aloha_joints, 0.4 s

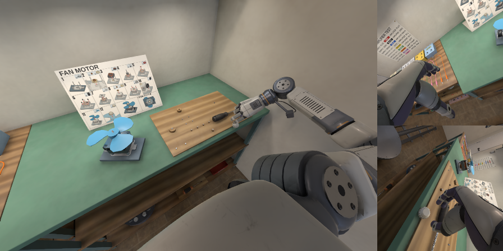R joints 120 118 -115 102 119 -77 -110, 345 -530 64, 46 -4 -89, 10 100 1, 42, tips 15 19 124, 24 75 125, 6 75 125, -9 40 66, -21 39 60. L joints 93 96 -54 126 94 -90 31, 380 400 286, 0 0 -100, -100 0 0, 96, tips 15 12 123, 21 -106 124, 4 -106 125, -13 -107 122, -28 -104 102. Torso joints 599. Base. Camera 115 -47 511, 55 -40 -73, -59 -81 0
[1.629, 1.677, -0.948, 2.206, 1.641, -1.567, 0.550, 1.00, 0.015, 0.012, 0.123, 0.021, -0.106, 0.124, 0.004, -0.106, 0.125, -0.013, -0.107, 0.122, -0.028, -0.104, 0.102, 2.092, 2.055, -2.006, 1.779, 2.079, -1.339, -1.927, 0.43, 0.015, 0.019, 0.124, 0.024, 0.075, 0.125, 0.006, 0.075, 0.125, -0.009, 0.040, 0.066, -0.021, 0.039, 0.060, 0.599, 0.000, 0.000, 0.000]

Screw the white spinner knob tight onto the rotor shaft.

[1.630, 1.677, -0.948, 2.207, 1.641, -1.567, 0.549, 1.00, 0.015, 0.012, 0.123, 0.021, -0.106, 0.124, 0.004, -0.106, 0.125, -0.013, -0.107, 0.122, -0.028, -0.104, 0.102, 2.089, 2.052, -2.038, 1.763, 2.077, -1.325, -1.967, 0.43, 0.015, 0.019, 0.124, 0.024, 0.076, 0.125, 0.006, 0.075, 0.125, -0.009, 0.040, 0.066, -0.021, 0.039, 0.060, 0.599, 0.000, 0.000, 0.000]
